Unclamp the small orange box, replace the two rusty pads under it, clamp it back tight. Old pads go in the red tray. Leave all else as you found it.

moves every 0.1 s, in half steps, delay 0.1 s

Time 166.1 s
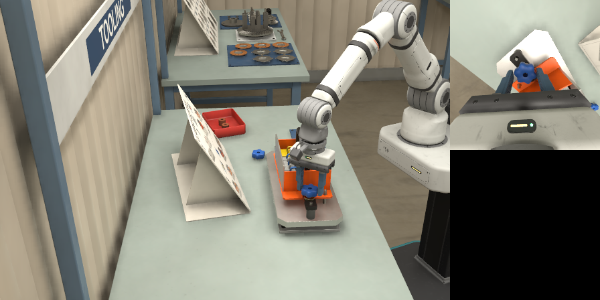C528 R553696554500600500410500544049e614593610

R500498500500374500500
R500498500500372500500
R500498500500372500500
R500500500500372500500
R500500500500372500500
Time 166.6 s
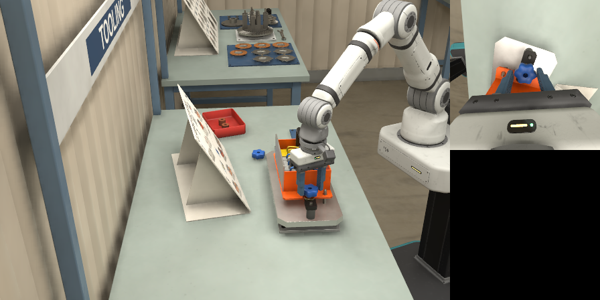C528 R553696554500600500419500441049e614593610

R500500502500372500500
R500498502500372500500
R500498500500372500500
R500500500500372500500
R502500500500372500500
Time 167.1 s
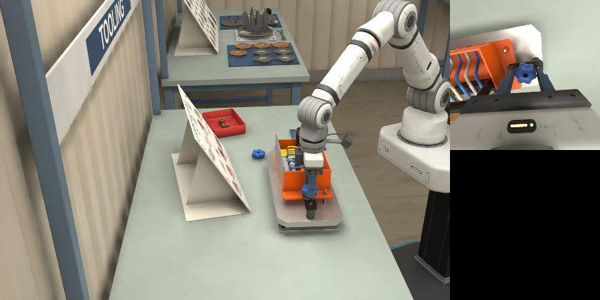C528 R553696554500600500517500401049e614593610

R502500500500372500500
R500498500502372500500
R500500500502372500500
R500500500500372500500
R500500500500372500500
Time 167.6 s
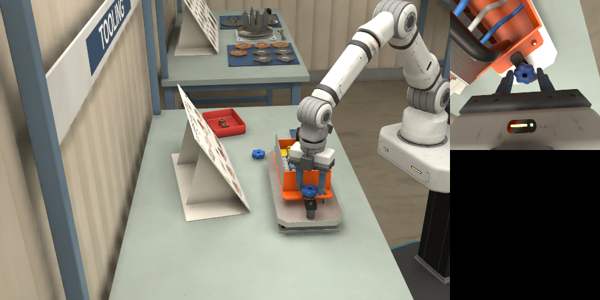C528 R553696554500600500596500471049e614593610

R500498500500372500500
R500498500500372500500
R500500500500372500500
R500500502500372502500
R500500500500372500500
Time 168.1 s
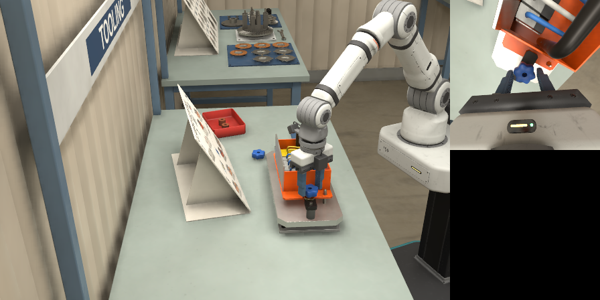C528 R553696555500600500569500573049e614593610

R502498500500372500500
R500498500500372500500
R500498500500372500500
R500500500500398500500
R500500500500446500500
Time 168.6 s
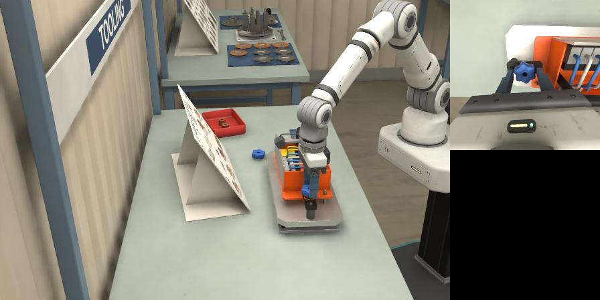C528 R553696554500600501467500594049e614593610

hold
hold
R500500500500500500500
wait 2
R500500500500500500460
R500500500500500500460
R500500500500500500460
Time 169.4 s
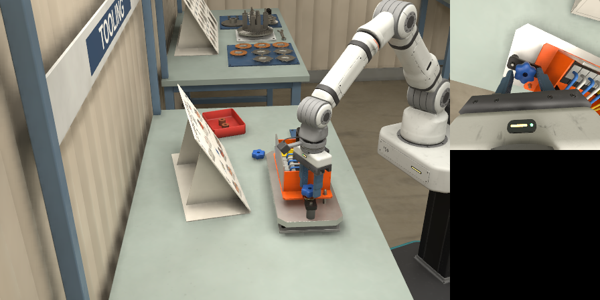C528 R553696554500600500454500589046e614593610

R502498500500500500460
R502498500500508500490
R502500500500550500490
R502500500500596500490
R502500500500622500500
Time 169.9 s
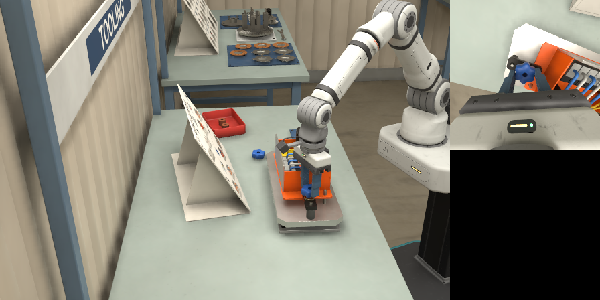C528 R553696554500600500473500596040e614593610

R502500500500628500500
R502500500500628500500
R502500500500628500500
R502500502500628500500
R502500502500628500500
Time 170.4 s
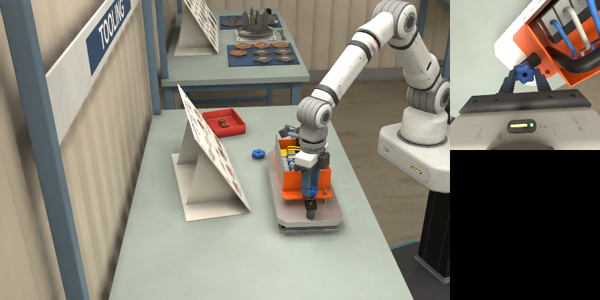C528 R553696554500600500574500568040e614593610

R502500502500628500500
R502500502500628500500
R502500502500628500500
R502500502500628500500
R502500502500630500500
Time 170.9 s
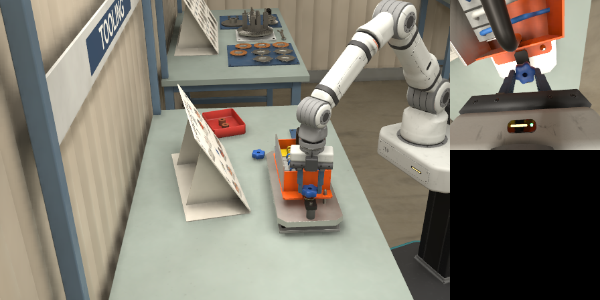C528 R553696554500600500594500465040e614593610

R502500502500630500500
R504500502500628500500
R504500500500628500500
R504500500500628500500
R504500500500628500500
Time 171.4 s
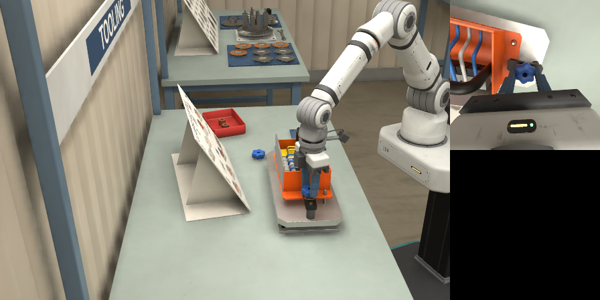C528 R553696554500600500510500400040e614593610

R504500500500628500500
R504500500500628500500
R504500500500628500500
R504500500500628500500
R502500500500628500500
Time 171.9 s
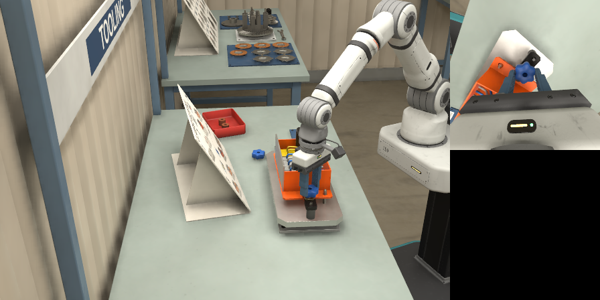C528 R553696555500600500415500447040e614593610

R502500500500628500500
R502500500500628500500
R502500500500620500500
R502498500500580500500
R502498500500534500500
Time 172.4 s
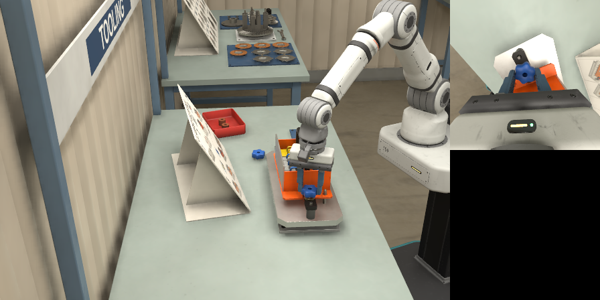C528 R553696555500600500412500548040e614593610

hold
hold
R502498500500500500514
R502498500500500500509
hold
hold
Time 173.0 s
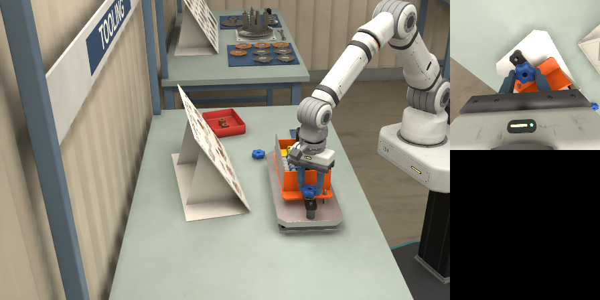C528 R553696555500600501416500554046e614593610

R500500500500492500500
R500500500500450500500
R500500500500404500500
R500500500500378500500
R500500500500374500500
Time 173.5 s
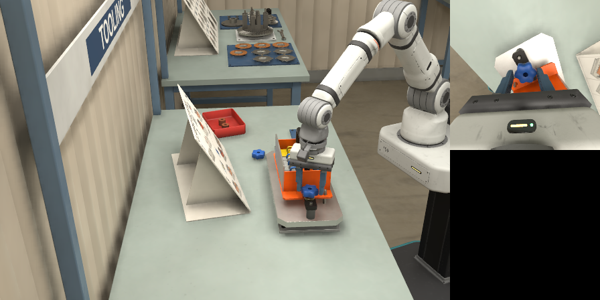C528 R553696554500600500401500514049e614593610

R500500500500372500500
R500498500500372500500
R500498500500372500500
R500500500500372500500
R500500500500372500500
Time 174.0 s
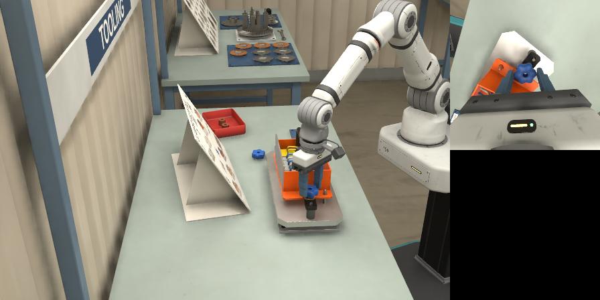C528 R553696554500600500443500418049e614593610

R500500502500372500500
R500500502500372500500
R500500500502372500500
R500500500502372500500
R502500498500372500500
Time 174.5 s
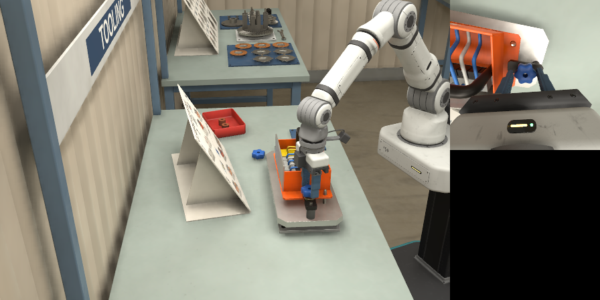C528 R553696554500600500548500412049e614593610

R502498500500372500500
R500498500500372500500
R500500500500372500500
R500500500500372500500
R500500502500372500500
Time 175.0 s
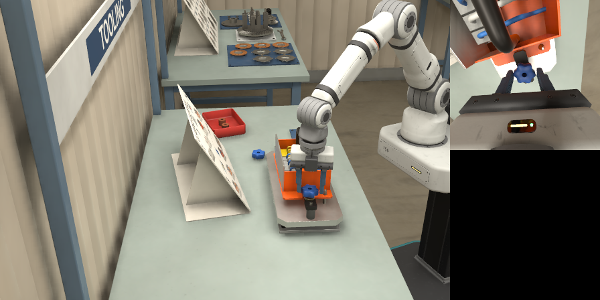C528 R553696554501600500600499503049e614593610

R500498500500372502500
R500500500500372502500
R500500500500372500500
R502500500500372500500
R500500500500372500500
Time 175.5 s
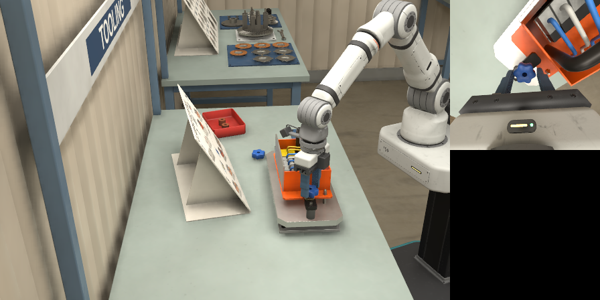C528 R553696554500600500542500591049e614593610

R500498500500372500500
R500498500500380500500
R500500500500420500500
hold
hold
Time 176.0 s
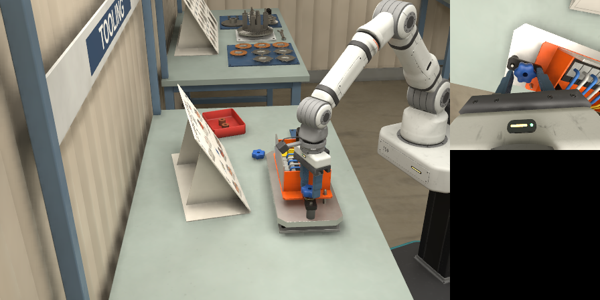C528 R553696554500600500454500589049e614593610

R500500500500500500500
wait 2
R500500500500500500460
R500500500500500500460
R500498502500500500460
R500498502500500500460
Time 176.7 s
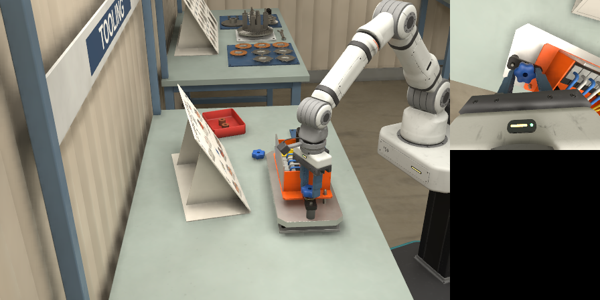C528 R553696555500600500454500589041e614593610

R502498500500500500490
R502498500500500500490
R502498500500526500490
R502498500500574500500
R502498500500612500500
R502498500500626500500
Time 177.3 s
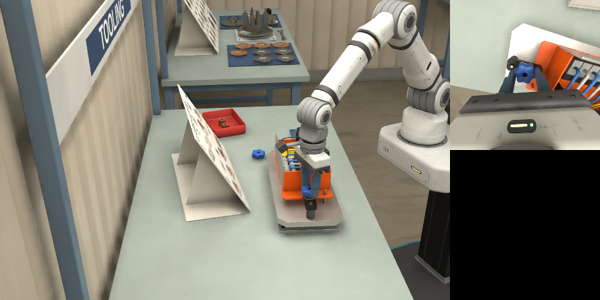C528 R553697554500600500484500599040e614593610

R502498500500628500500
R502498500500628500500
R502498502500628500500
R502498502500628500500
R502498502500630500500
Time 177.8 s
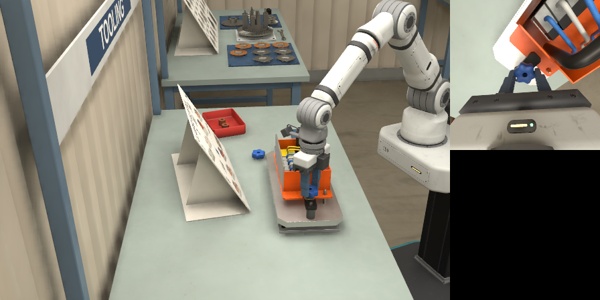C528 R553697554500600500581500559040e614593610

R502498502500630500500
R502498502500628500500
R502498502500628500500
R502498502500628500500
R504498502500628500500
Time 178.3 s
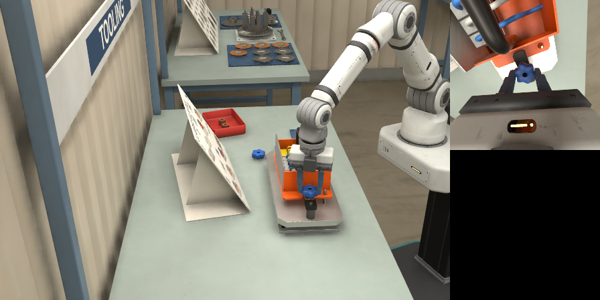C528 R553697554500600500589500454040e614593610

R504498502500628500500
R504498502500628500500
R504498502500628500500
R504498500500628500500
R504498500500628500500
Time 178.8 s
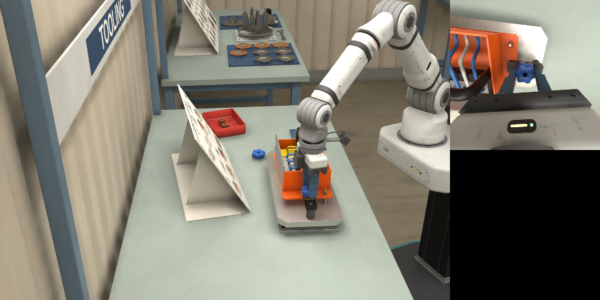C528 R553697554500600500499500400040e614593610

R504498500500628500500
R504498500500628500500
R504498500498628500500
R504498500498628500500
R504498500500628500500
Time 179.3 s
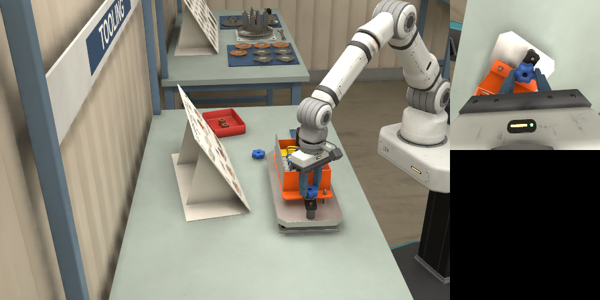C528 R553697555500600500410500456040e614593610

R502498500500628500500
R502498500498628500500
R502498500498602500500
R502498500500556500500
hold
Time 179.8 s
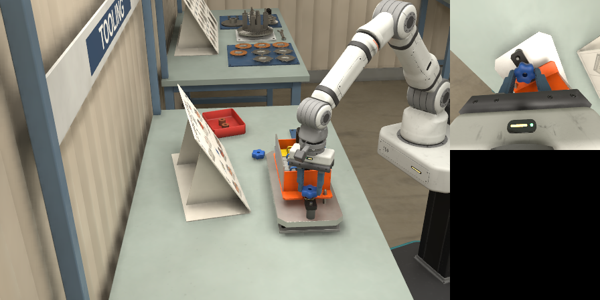C528 R553697555500600500414500551040e614593610

hold
hold
R502498500500500500514
R502498500500500500509
hold
hold
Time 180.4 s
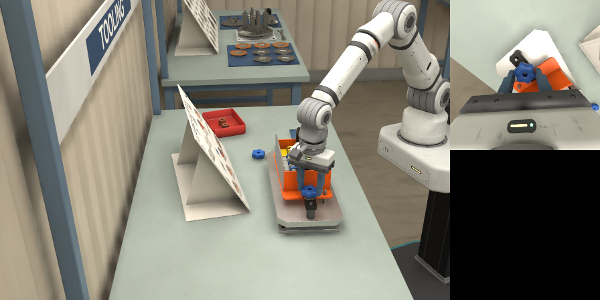C528 R553697555500600500416500554049e614593610

hold
hold
R500500500500474500500
R500500500500426500500
R500500500500388500500
R500500500500374500500
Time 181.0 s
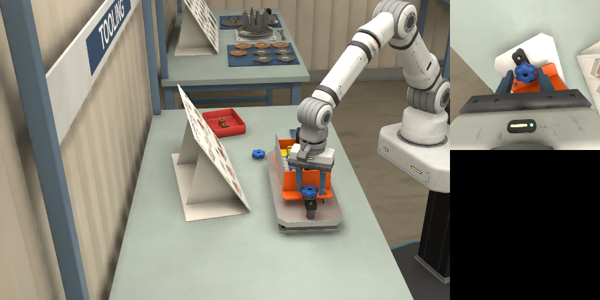C528 R553697554500600500401500514049e614593610

R500498500500372500500
R500498500500372500500
R500500500500372500500
R500500500500372500500
R500500500500372500500
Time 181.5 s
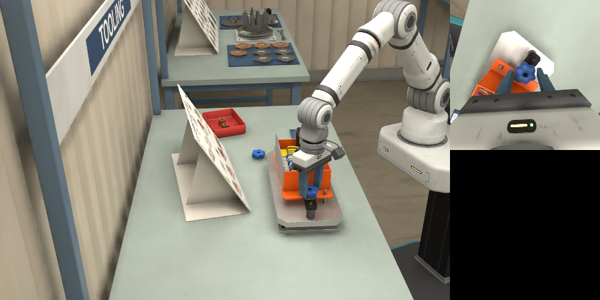C528 R553697554500600500443500418049e614593610

R500500500500372500500
R502500500500372500500
R500500500500372500500
R500498500500372500500
R500498502502372500500
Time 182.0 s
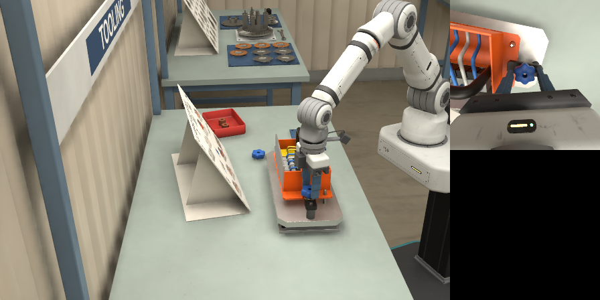C528 R553697554500600499548499412049e614593610

R500500502502372500500
R502500500500372500500
R500500500500372500500
R500498500500372500500
R500500500500372500500
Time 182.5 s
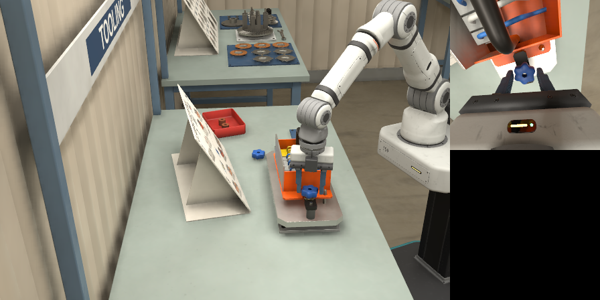C528 R553697555500600500600500504049e614593610

R500500500500372500500
R500500500500372500500
R500498500500372502500
R502500500500372500500
R502500500500372500500
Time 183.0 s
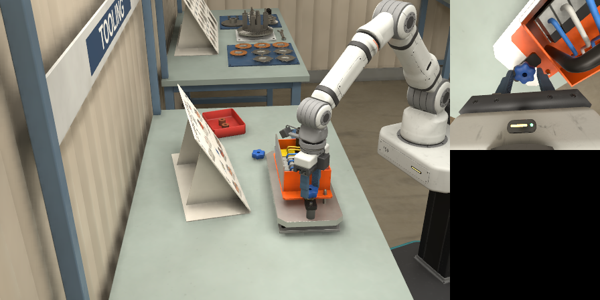C528 R553697554500600500541500591049e614593610

R500500500500372500500
R500500500500372500500
R500498500500398500500
R500498500500446500500
hold
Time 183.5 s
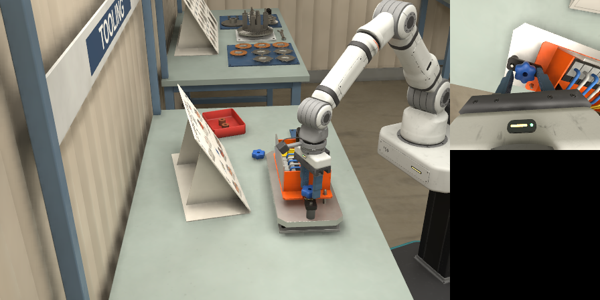C528 R553697554500600501454500589049e614593610

hold
R500500500500500500500
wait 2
R500500502500500500460
R500500502500500500460
R500500500500500500460
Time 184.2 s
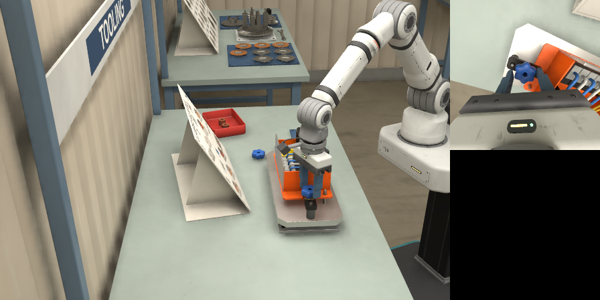C528 R553697555500600501454500589045e614593610

R500500500500500500460
R500500500500500500490
R500500500500500500490
R500500500500508500490
R500500500500550500500
R500500500500596500500
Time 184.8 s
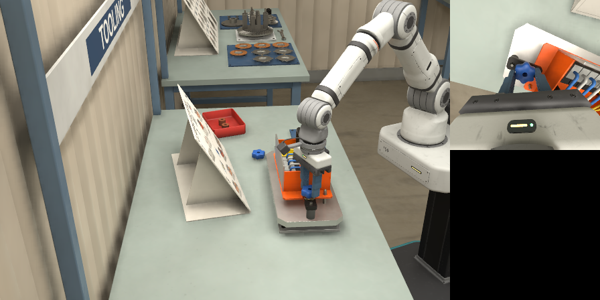C528 R553697555500600501465500594040e614593610

R500500500500622500500
R500500500500626500500
R500500500500628500500
R500500502500628500500
R500500502500628500500
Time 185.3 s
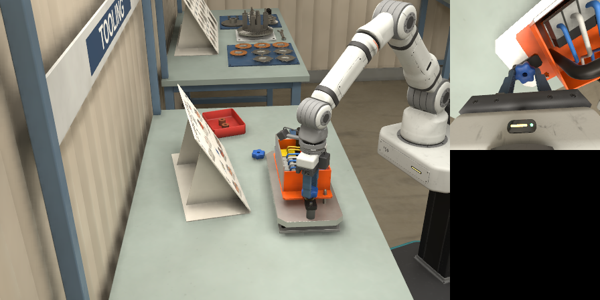C528 R553697554500600500566500575040e613593610

R502500502500628500500
R502500502500628500500
R502500502500628500500
R502500502500630500500
R502500502500630500500
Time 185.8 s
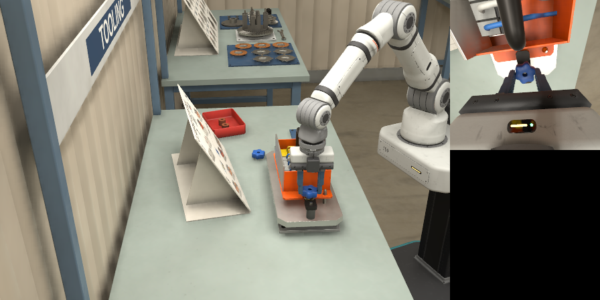C528 R553697554500600500597500475040e613593610

R502500502500628500500
R504500502500628500500
R504500502500628500500
R504500502500628500500
R504500502500628500500
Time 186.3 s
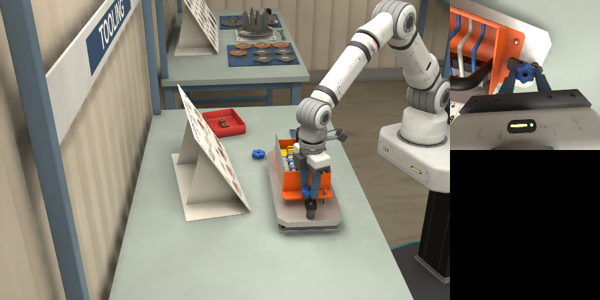C528 R553697554500600500521500402040e613593610

R504500500500628500500
R504500500500628500500
R504500500500628500500
R504500500500628500500
R504500500500628500500
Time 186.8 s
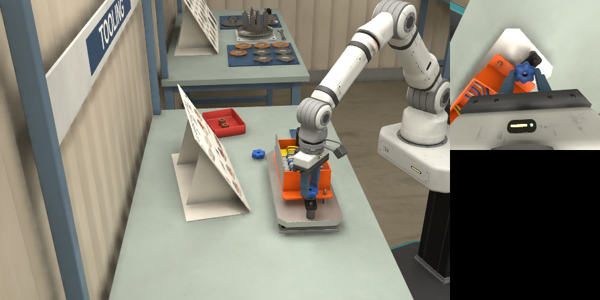C528 R553697555500600500422500438040e614593610

R504500498500628500500
R504500498500628500500
R502500498500628500500
R502500498498620500500
R502500498498580500500
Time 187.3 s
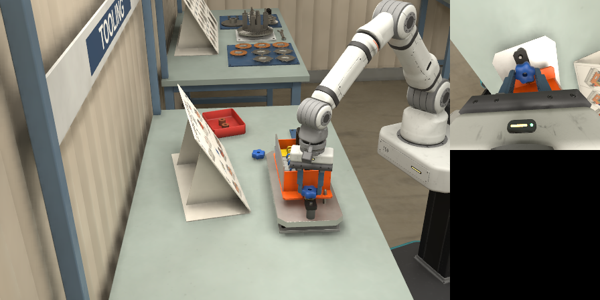C528 R553697555500600500409500541040e614593610

hold
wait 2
R502498500500500500514
R502498500500500500509
hold
hold
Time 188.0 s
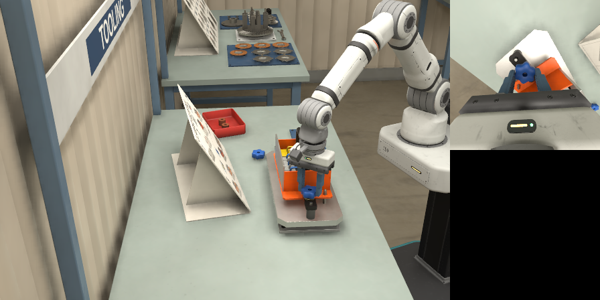C528 R553697555500600501416500554048e614593610

R500500500
hold
R500500500500474500500
R500500500500426500500
R500500500500388500500
R500500500500374500500
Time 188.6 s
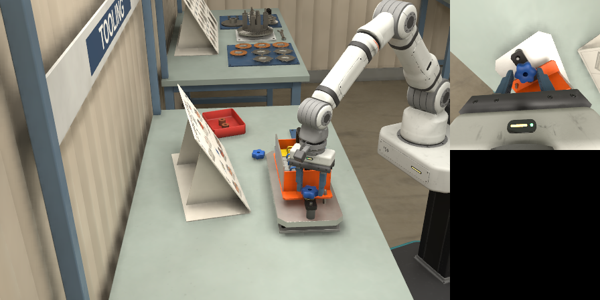C528 R553697554500600500403500525049e614593610

R500500500500372500500
R500500500500372500500
R500498500500372500500
R500498500500372500500
R500498500500372500500
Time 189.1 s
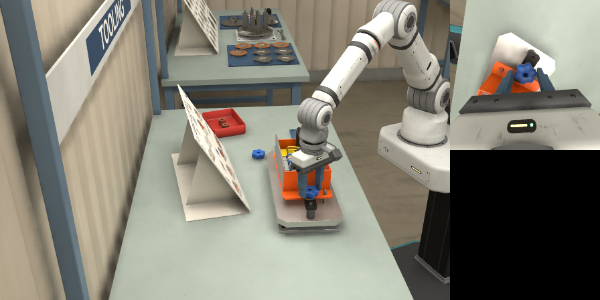C528 R553697554500600500434500425049e614593610

R500500500500372500500
R500500500500372500500
R500500500500372500500
R500500500502372500500
R500500500502372500500
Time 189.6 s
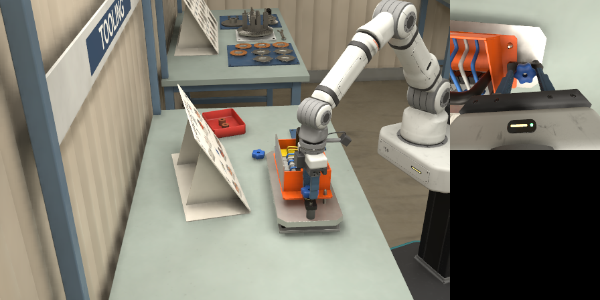C528 R553697554500600499538499408049e614593610

R502500500500372500500
R502500502500372500500
R500498502500372500500
R500498500500372500500
R500500500500372500500
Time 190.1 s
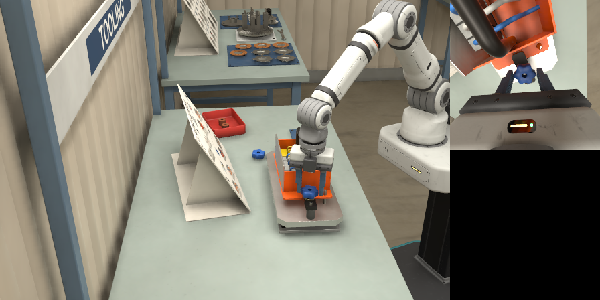C528 R553697555500600500600500493049e613593610

R500500500500372500500
R500500500500372502500
R500500500500372502500
R502500500500372500500
R500498500500372500500
